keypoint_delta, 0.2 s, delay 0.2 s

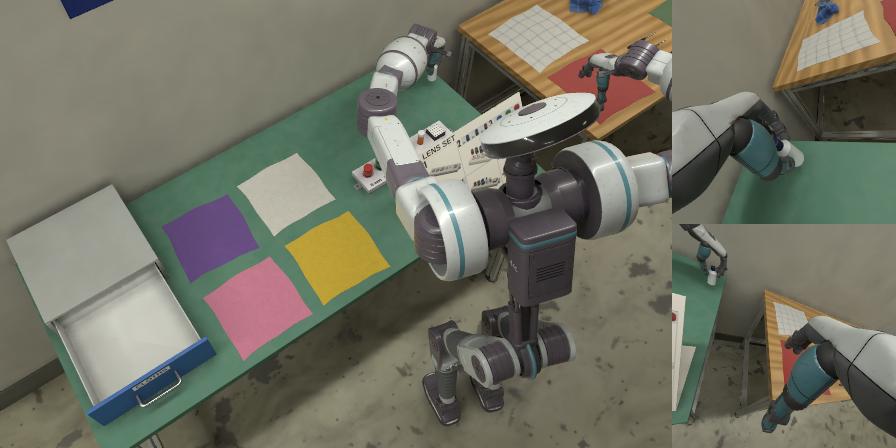R 745 1462 1403, 0 100 0, -14 0 99, 119, tips 21 -14 152, 30 130 154, 6 130 155. L 285 1648 1722, 0 100 0, -40 0 -92, 24, tips 22 -35 153, 30 -82 154, 5 -78 154. Base. Camera 1742, -4 85 53, 100 5 0

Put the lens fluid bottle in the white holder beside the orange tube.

R500500500499499499499499499t500500500i500500500 L473461435500501517503501481t501486497i500509498m500503499 B500500500
